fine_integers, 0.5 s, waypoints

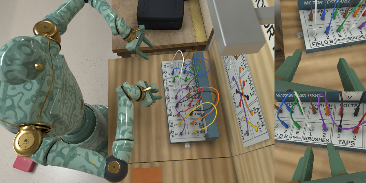R 555 -14 169, 63 22 -74, 32 -95 -1, 26. L 532 223 178, 64 -27 -72, -39 -92 -1, 66. Base. Camera 513 -391 1109, -5 39 -92, 100 -6 -8
55538,-1370,16946,-27884,-4564,-10660,2612,53150,22289,17820,27330,-5661,11001,6601,0,0,0

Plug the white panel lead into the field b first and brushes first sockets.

48440,-9982,18946,-28000,-5204,-9872,6971,47714,21795,20620,27583,-5615,10478,6962,-16,-15,-9
